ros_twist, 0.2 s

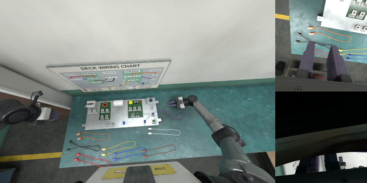R 390 -324 22, 1 85 -53, -100 1 0, 13. L 300 450 337, 0 0 -100, 0 -100 0, 24. Base. Head -4 69. Camera 216 -4 852, 36 -2 -93, -6 -100 0

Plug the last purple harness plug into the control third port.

right_twist: {linear: {x: -0.013, y: 0.013, z: 0.056}, angular: {x: -0.10, y: -0.01, z: 0.22}}
right_gripper: {position: 0.000}
left_twist: {linear: {x: 0.000, y: 0.000, z: 0.000}, angular: {x: 0.00, y: 0.00, z: 0.00}}
left_gripper: {position: 0.024}
cmd_vel: {linear: {x: 0.000, y: 0.000}, angular: {z: 0.00}}
head: {pan: 0.00, tilt: 0.00}
